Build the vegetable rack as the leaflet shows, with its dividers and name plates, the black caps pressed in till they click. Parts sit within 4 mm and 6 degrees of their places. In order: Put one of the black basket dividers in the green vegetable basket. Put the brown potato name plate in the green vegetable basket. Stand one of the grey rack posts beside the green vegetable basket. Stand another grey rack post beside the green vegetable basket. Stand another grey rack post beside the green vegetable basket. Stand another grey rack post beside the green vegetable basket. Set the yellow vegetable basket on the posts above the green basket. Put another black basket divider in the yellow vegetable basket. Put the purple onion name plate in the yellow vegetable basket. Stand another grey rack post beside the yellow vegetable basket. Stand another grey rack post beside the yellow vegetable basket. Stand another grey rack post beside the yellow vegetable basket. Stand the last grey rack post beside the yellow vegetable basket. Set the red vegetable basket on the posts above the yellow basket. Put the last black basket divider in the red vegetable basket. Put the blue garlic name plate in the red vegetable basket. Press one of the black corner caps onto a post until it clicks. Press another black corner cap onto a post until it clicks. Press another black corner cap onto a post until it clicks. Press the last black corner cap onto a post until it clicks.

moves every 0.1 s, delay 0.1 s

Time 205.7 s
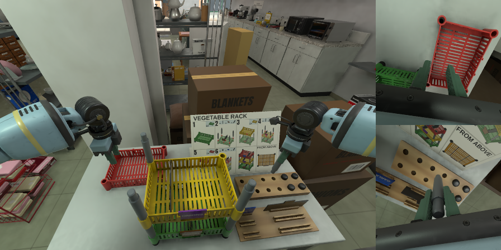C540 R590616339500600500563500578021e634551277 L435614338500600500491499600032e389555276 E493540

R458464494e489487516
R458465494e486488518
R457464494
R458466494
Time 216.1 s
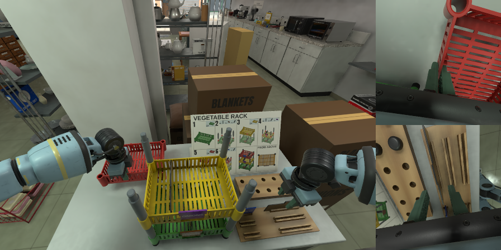C540 R591640309500600500512500401038e643554261 L440637335500600500486500599004e392566275 E493540

L512447495500492500500
L514447495500491500500e498475504
L515447494501491500500e499474505
L515448494501491500500e501476504
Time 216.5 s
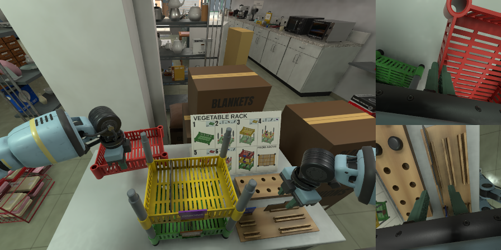C540 R591640309500600500512500401038e643554261 L444617333500600499474501597004e391559277 E493540

L514448495500490500500e503478505
L515447496501490500500e505476506
L515449495501490500500e507476506
L515447496501490500500e508474505
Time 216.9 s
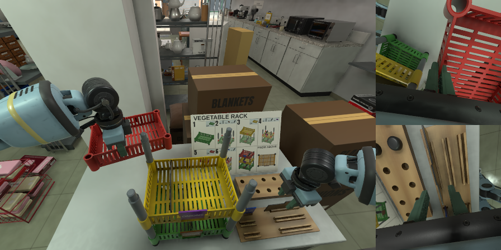C540 R591640309500600500512500401038e643553261 L451595330500600499460500592004e393548279 E493540

L515447497501490500500
L515449496500491500500e512469505
L515448497501490500500e512460502
L515450497501490500500e513456499
